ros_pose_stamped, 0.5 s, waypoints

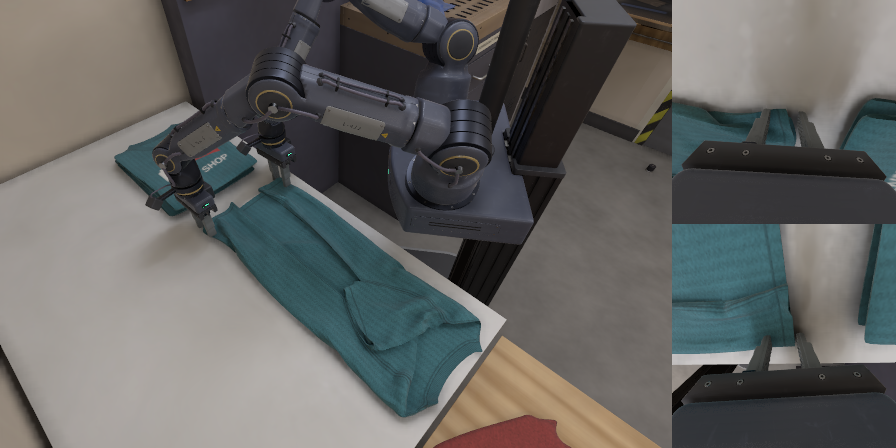R 472 32 18, -7 5 -100, 81 -57 -9, 36. L 616 234 16, -7 5 -100, 81 -58 -9, 39. Base. Camera 202 821 756, 9 -65 -75, -99 -15 0
right_pose: {position: {x: 0.4719, y: 0.0325, z: 0.0175}, orientation: {x: -0.887, y: -0.460, z: 0.021, w: 0.040}}
right_gripper: {position: 0.0358}
left_pose: {position: {x: 0.6164, y: 0.2341, z: 0.0161}, orientation: {x: -0.888, y: -0.459, z: 0.018, w: 0.039}}
left_gripper: {position: 0.0387}
base: {forward: 0.0000, left: 0.0000, turn_left: 0.000}

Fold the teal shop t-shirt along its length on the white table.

right_pose: {position: {x: 0.4714, y: 0.0330, z: 0.0109}, orientation: {x: -0.887, y: -0.460, z: 0.021, w: 0.040}}
left_pose: {position: {x: 0.6150, y: 0.2342, z: 0.0107}, orientation: {x: -0.888, y: -0.459, z: 0.018, w: 0.039}}
base: {forward: 0.0000, left: 0.0001, turn_left: 0.000}
